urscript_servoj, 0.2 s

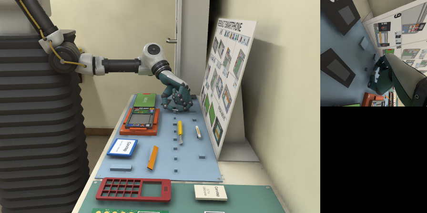R joints 20 -5 69 -51 -67 21, 517 -317 827, -21 -55 -81, 94 -35 0, 7, tips 18 31 107, 18 61 108, 7 44 68, -10 40 60, -21 40 55. Torso joints 398. Base. Camera 361 -1104 1132, 12 93 -34, 99 -13 0
servoj([0.3498, -0.0874, 1.2027, -0.8856, -1.1662, 0.3618])
rq_move(238)
set_thumb([0.018, 0.031, 0.107])
set_index([0.018, 0.061, 0.108])
set_middle([0.007, 0.044, 0.068])
set_ring([-0.010, 0.040, 0.060])
set_little([-0.021, 0.040, 0.055])
set_torso([0.398])
set_base([0.000, 0.000, 0.0000])

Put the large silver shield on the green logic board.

servoj([0.3432, -0.0863, 1.2796, -0.8419, -1.2017, 0.3138])
rq_move(255)
set_thumb([0.018, 0.033, 0.105])
set_index([0.018, 0.056, 0.106])
set_middle([0.007, 0.044, 0.065])
set_ring([-0.010, 0.041, 0.058])
set_little([-0.021, 0.041, 0.053])
set_base([0.000, 0.000, 0.0001])
